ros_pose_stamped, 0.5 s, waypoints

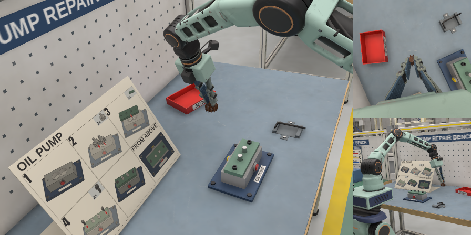R 610 -186 134, -8 -36 -93, -98 18 2, 13. Base. Camera 194 620 702, 47 -68 -57, -86 -50 -11
pose: {position: {x: 0.6103, y: -0.1855, z: 0.1338}, orientation: {x: 0.630, y: -0.754, z: 0.114, w: 0.150}}
gripper: {position: 0.0131}
base: {forward: 0.0000, left: 0.0000, turn_left: 0.000}

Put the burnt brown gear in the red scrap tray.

pose: {position: {x: 0.6972, y: -0.2676, z: 0.1271}, orientation: {x: 0.836, y: -0.517, z: 0.158, w: 0.092}}
gripper: {position: 0.0000}
base: {forward: 0.0000, left: -0.0002, turn_left: 0.000}
